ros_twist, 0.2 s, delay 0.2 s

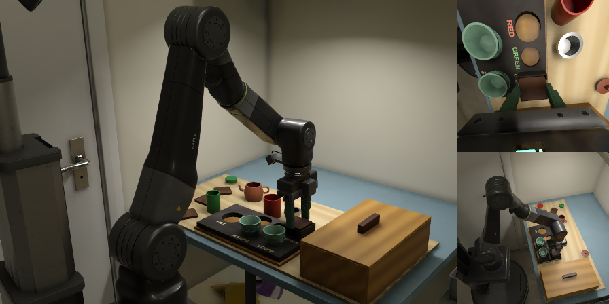R 488 4 74, 2 -2 -100, 99 15 2, 53. Base. Camera -339 -805 641, 57 76 -32, 79 -61 -3

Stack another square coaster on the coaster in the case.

twist: {linear: {x: 0.001, y: 0.001, z: -0.062}, angular: {x: 0.00, y: 0.00, z: 0.00}}
gripper: {position: 0.047}
cmd_vel: {linear: {x: 0.000, y: 0.000}, angular: {z: 0.00}}
